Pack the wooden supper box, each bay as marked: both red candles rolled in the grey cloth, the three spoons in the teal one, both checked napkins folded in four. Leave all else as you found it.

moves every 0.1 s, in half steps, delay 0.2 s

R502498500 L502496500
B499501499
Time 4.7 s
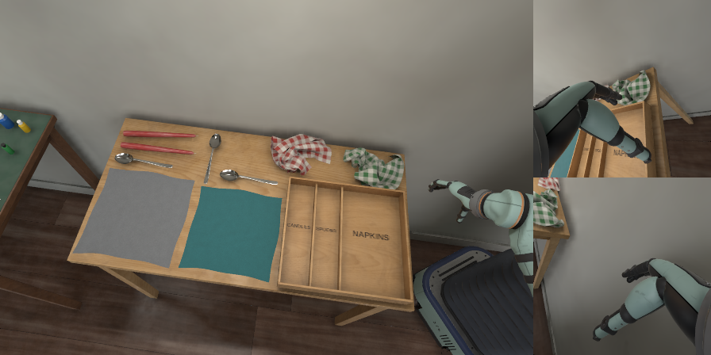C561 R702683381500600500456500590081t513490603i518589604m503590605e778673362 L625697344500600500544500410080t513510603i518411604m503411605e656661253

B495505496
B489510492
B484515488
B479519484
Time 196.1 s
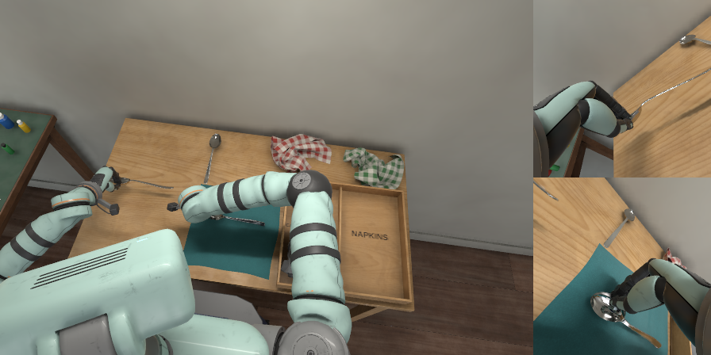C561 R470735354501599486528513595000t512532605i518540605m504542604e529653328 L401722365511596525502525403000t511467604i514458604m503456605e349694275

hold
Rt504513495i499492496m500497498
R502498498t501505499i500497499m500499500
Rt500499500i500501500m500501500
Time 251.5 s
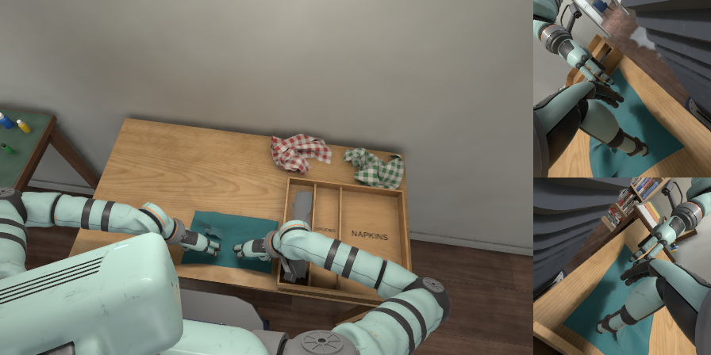C561 R500733315500600502401499513074t512496605i518582606m503582606e585672278 L463733318501600502400500508074t513504605i518417605m503418605e370669319

R501524494 L499524494
R500518496 L498520496
R498514498 L498514498
hold
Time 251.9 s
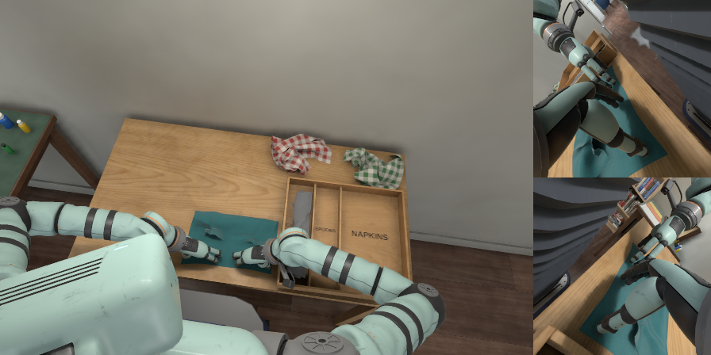C561 R500739312499600500401499513075t512495605i518583606m503583606e584675276 L463739316501600500400501506074t513505604i518417605m503418605e371673317

R500502498 Lm501499500
Rt501503500i500498500m500498500 Lt500497500i500502500m501501500
Rt501506501i500497501 L500502498t500492501i500505501m501503500
Rt501518502i500490501m500494500 Lt500484501i500510501m500506500
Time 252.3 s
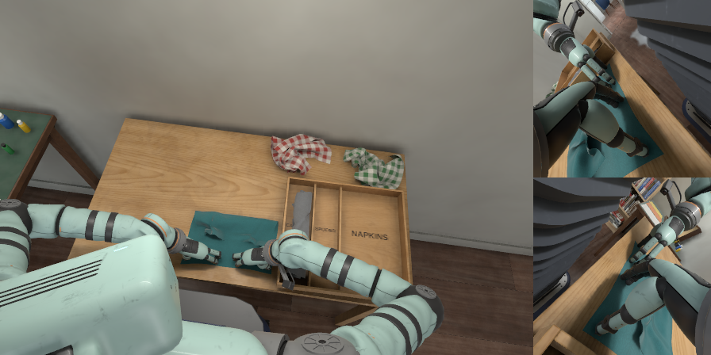C561 R500740312499600501401499513075t512495604i518582606m503583605e583676276 L463740316501600501400501506074t513505604i518417605m503417605e371673317

Rt501528501i500483501m500490500 L500502498t501480501i500512501m500508500
R498502498t501529500i499483501m500490500 Lt501480500i500512500m500508500
Rt502527497i499485499m500492499 L502504500t502482499i500511500m500507500
R496506500t502520495i500490498m500493499 L504504500t501489499i500507499m500505500
R496506500t502523492i500478494m500480498 L504504500t501493499i500507499m500507500
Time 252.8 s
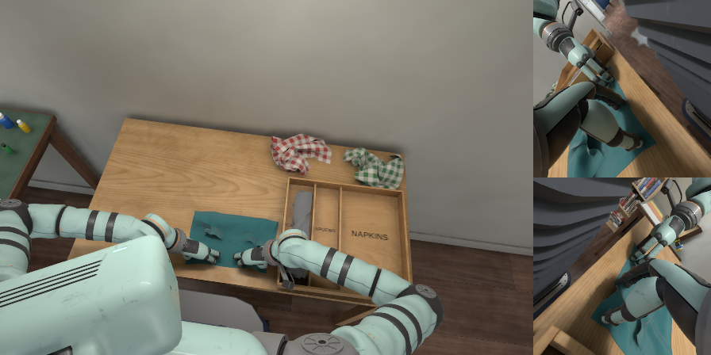C561 R500740312500600501401500513047t512512606i517569607m503574605e583675276 L463740316501600501400500506053t512492605i518427606m503425605e371673317

R498504500t501511496i500483496m500485499 L504504500m500506500
R496502500t500498500i500493499m500493500 L504504498t500501500i500502500m500502500
R496500500t499487504i500504501 L506504499t500504500i500499500
R494498499t499476504i501516502m500511501 L506502499t500509500i500494500m500495500
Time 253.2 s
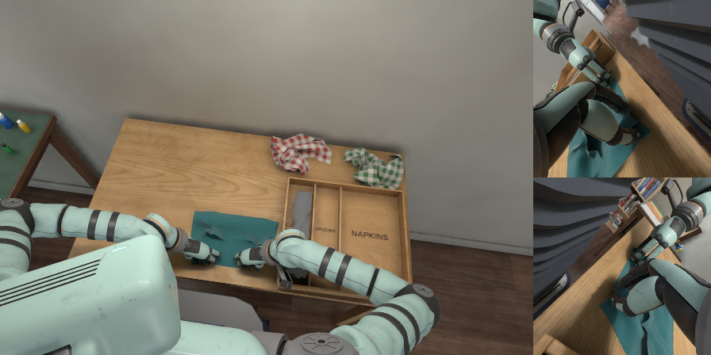C561 R498741313499600500401499513003t514538600i517551603m503557604e582677277 L464740316501600500400501506037t513484604i518434605m503433605e372674318

R492498499t499486503i501509502m500504502 L506502499t500504500i500497500m500499500
R492500499t499483501i501513501m500507501 L506502499t500505500i500496500m500498500
R494502499t499490501i500506501m500500501 L506502499t500502500i500499500m500502500
R496502500t499485500i500511500m500506500 L506502499
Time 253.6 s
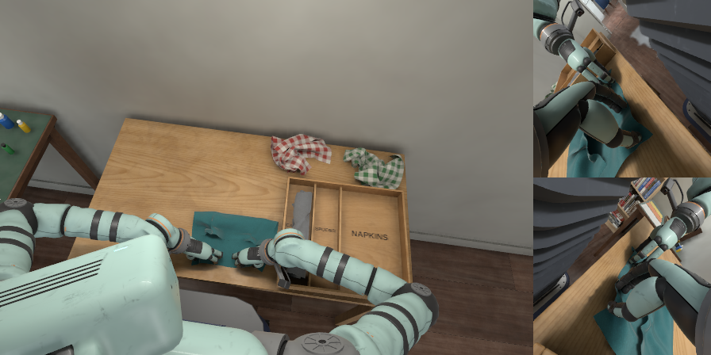C561 R497740313499600501401499513029t513521604i518561605m503563605e581677278 L466740316501600500400501506045t513489604i518432605m503431605e373674318

R496502498t500490500i500506500m500503500 L504502498t500496500i500502500m500503500
R496502498t500492500i500505500m500503500 L504502498t500492500i500504500m500501500
Rt500499500i500502500 L504502498t501480498i500511499m500504500
Rt501510500i500495500m500498500 Lt502470494i499518497m500508499
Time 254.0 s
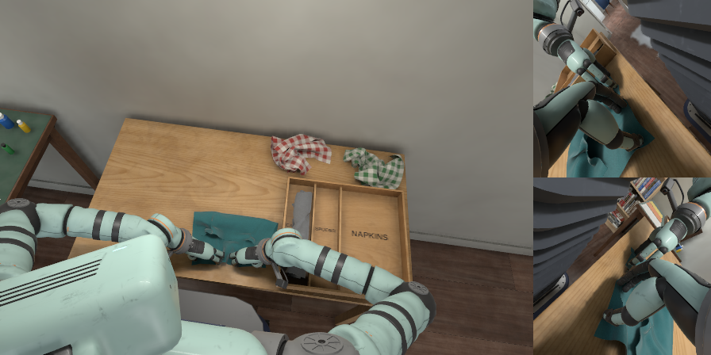C561 R496740313499600501401499513046t512509604i518569605m503566605e581678278 L467740316501600500400501506046t513492604i518432605m503433605e374675318

Rt501519498i500489499m500495499 Lt502473493i499517496m500509498
Rt502527495i500483498m500492499 Lt501487497i500509498m500508499
Rm500493499 Lt500501501i500502500m500505500
Rt501509498i500493499m500494499 Lt499507503i500498502m500502501
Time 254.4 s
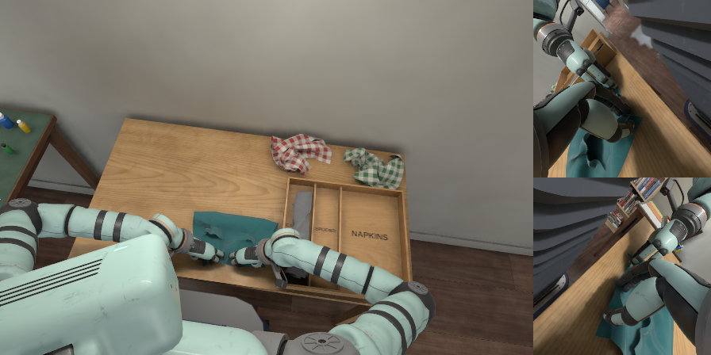C561 R496740313499600500401499513031t513519604i518562605m503563604e581678278 L467741316501600500400501506006t514464599i517450602m503441603e375675318

Rt500499501i500499500m500496500 Lt499507503m500501501
Rt499494503i500501501 Lt499506503i500497502
Rt499494503i500502501m500499501 Lt500505502m500500501
Rt499495502m500499501 Lm500501501
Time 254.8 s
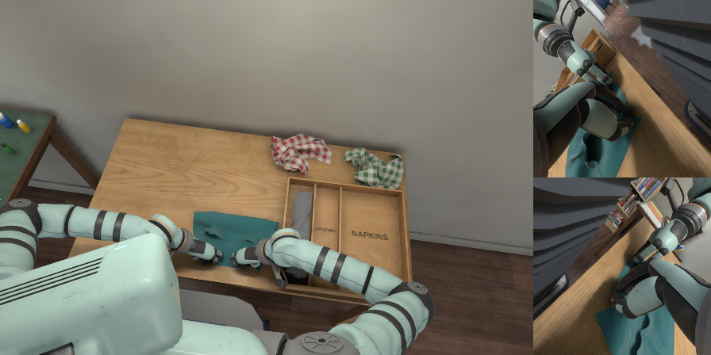C561 R495740313499600500401499513010t514532601i518553604m503556604e581678278 L467741316501600500400501506009t513469602i517449603m503444604e374675318

Ri500502501
Rt500497501i500502501 Lt500503501
hold
Lt500503501
R498500500t500503500i500498500m500498500 Lt500497500i500501500m500502500
R498500502t501513496i500492498m500494499 L500500498t501488496i500508498m500505499
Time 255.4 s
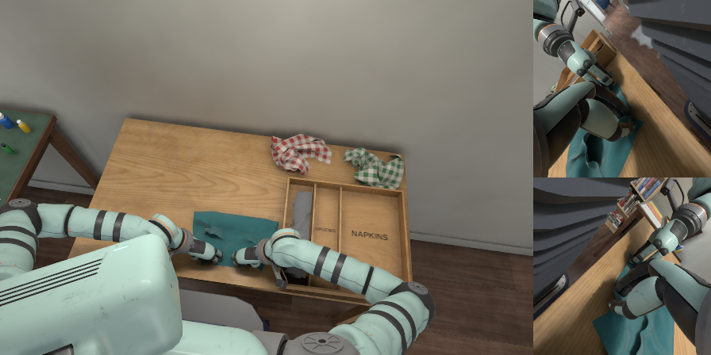C561 R495740313499600501401499513015t513527604i518554605m503555605e581678278 L467740316501600500400501506012t513472603i517448604m503445605e374675318

R498500502t502523491i499486495m501491497 Lt502478491i500514495m500508497
R496498502t503524489i499485494m501490497 L500498500t503477489i500515494m500509497
Li500513494
Ri500487495m500494498
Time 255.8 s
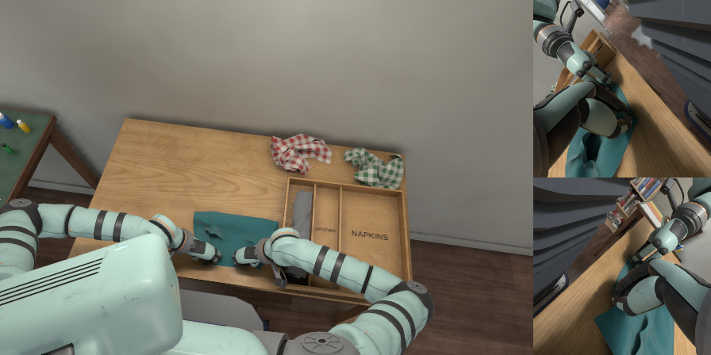C561 R495740314499600500401499513000t513536601i517548603m504548603e580678279 L468740316501600500400501506000t513464601i518453603m503452603e375675318

Rt503518491m500494498 Lt502482491i498514494m501504499
Rt503519491i500485494
R500494500m500494498 L500494498t502482492i496515494m500504499
R500488504t502520490i499484493 L500488502t502482491m500505498
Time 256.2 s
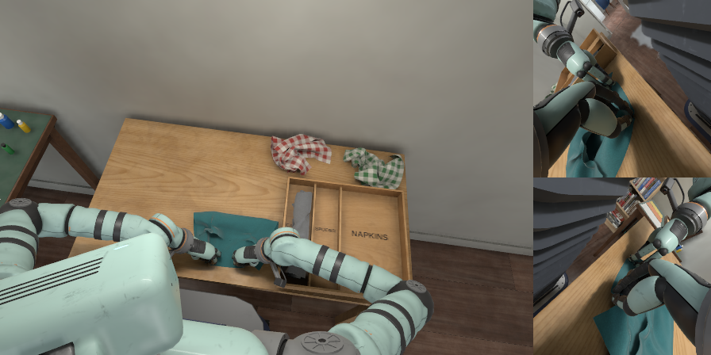C561 R495740314499600500401499513000t514537601i518549604m504546603e580678279 L468740316501600500400501506000t514462601i520453604m504455603e375675318

R501480506i498483493m500493497 L501480506i499516493
R501472508 L501472508t505481490i501518492m501505498
R501468508t502521489 L501470508
R501472508 L499474508
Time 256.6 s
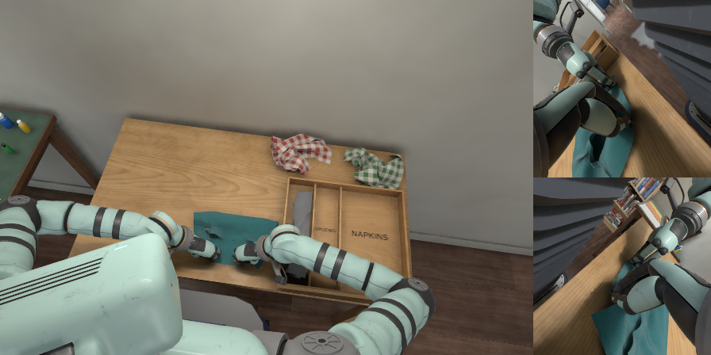C561 R495737315499600501401499513000t512537602i514549604m504545603e581676280 L468736317501600500400501506000t511462601i515452604m503455603e374672320

R501480506i503483492m500494497 L500480504m500507497
Ri503482492 Lt503481490
Rm500493497 L500496500
hold
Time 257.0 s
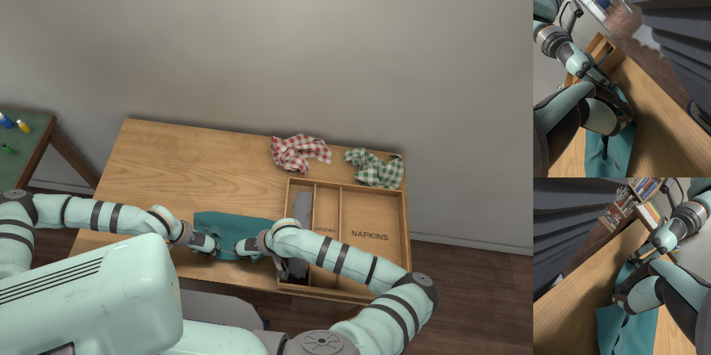C561 R496733317499600501401499513000t513537602i516549605m503545603e582673282 L468733319501600500400501506000t513461601i520455604m503455604e374670321

Lm501507497
Rt502522489
hold
Li496516492
Lt503481489
Ri498481491m501493497
hold
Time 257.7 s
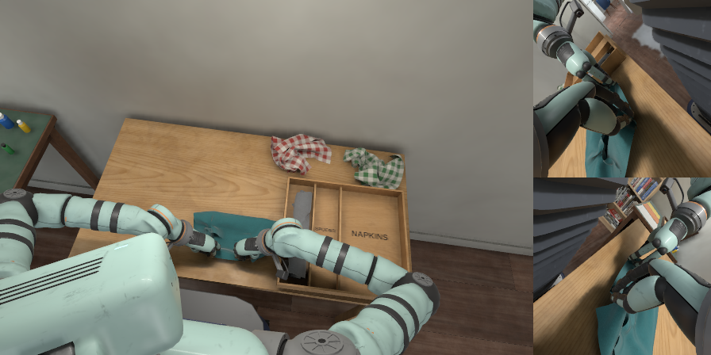C561 R496733317499600500401499513000t515537602i519549605m503544604e582673282 L468733319501600500400501506000t513460601i519455604m504455604e374670321

Rt502522488 Lm500508496
Ri500480491 Lt504480489
hold
Li498517492
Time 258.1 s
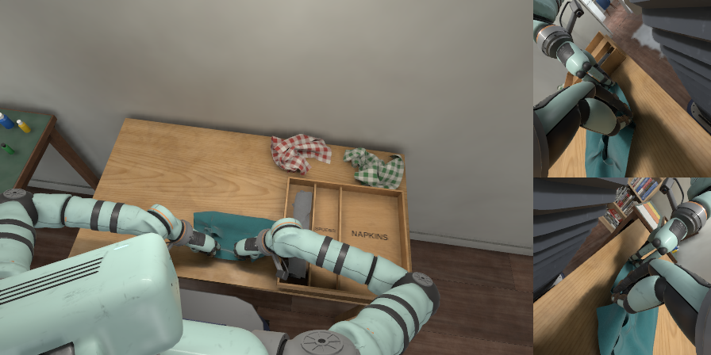C561 R496733317499600500401499513000t513537602i516550605m504544604e582674282 L468733319501600500400501506000t512461601i518455604m503455604e374670321

R500496498 L500498500
R501488506498500500500 L499490506498502500500
R503480516496500500500 L501482514496504500500t505479489
R502474522496500500500 L500474524496506502500
R504470526496500502500 L499470528496506502500i498517491
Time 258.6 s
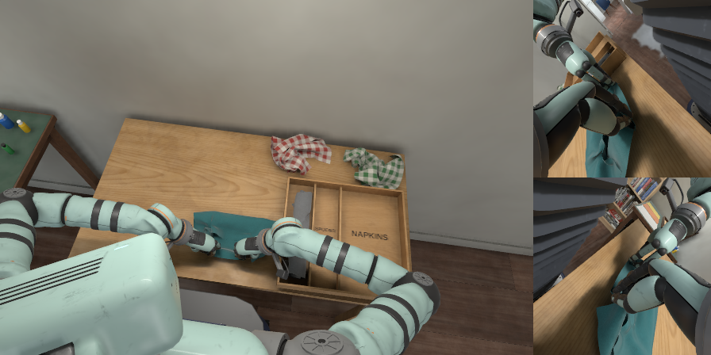C561 R496731318499600499401499513000t514537603i517549605m504544604e582672284 L468732320501600499400501507000t511461602i518456605m503455604e375667323

R505472529496500502500 L501472530496506500500m502509496
R505474529496500500500 L501474530496506500500t505479488
R505478529494500499500 L501478530494504501500
R503482528494500501500 L501482528494502501500
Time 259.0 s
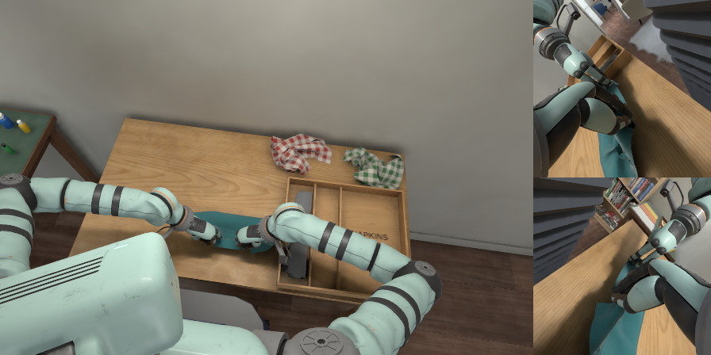C561 R497726323498600496401499513000t514537603i517549605m504544604e582668287 L468727326500600497401501511000t511461602i519456605m503454605e376661327

R503486528494500501500 L501484528494500499500
R505486529494500499500 L501484528492500501500
R505488529494500499500 L501486530494500501500
R503488530494500501500 L501486530494500501500
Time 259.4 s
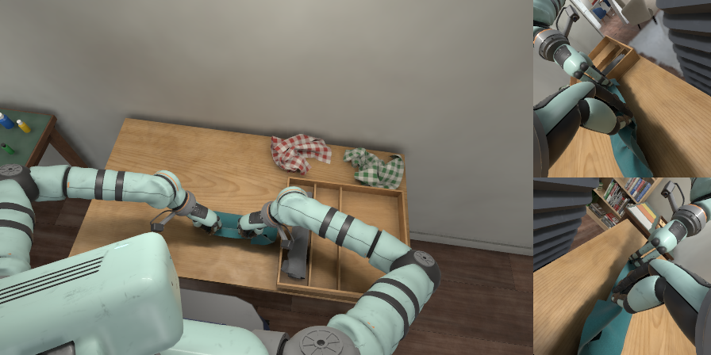C561 R498722331498600491401499513000t514537603i517549605m504544604e579665293 L469723334500600491401501513000t512461602i519456605m505454605e379656330

R505492531494500501500 L501490530494500501500
R505494531494500499500 L501494530494500499500
R505496531494500499500 L501496530494500499500
R505500531494500499500 L499498530494498501500
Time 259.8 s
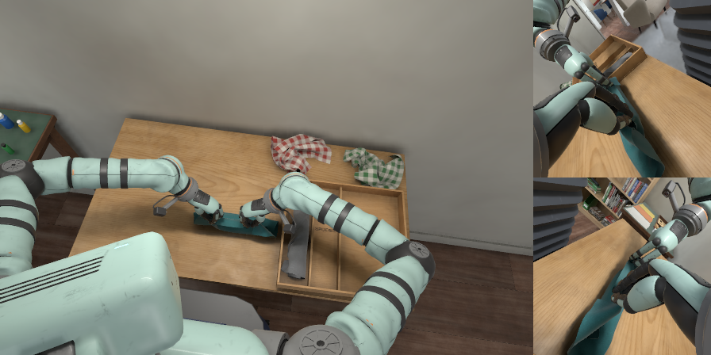C561 R499721338497599486401499513000t514537603i517549605m504544604e576664297 L470721340499599486401501513000t512461602i519456605m505454605e382656332

R503502530494500499500 L501502530494498501500
R505504531494500499500 L501504532494500501500
R505506531494500501500 L501506530494500501500
R505508529494500501500 L501506528496500502500
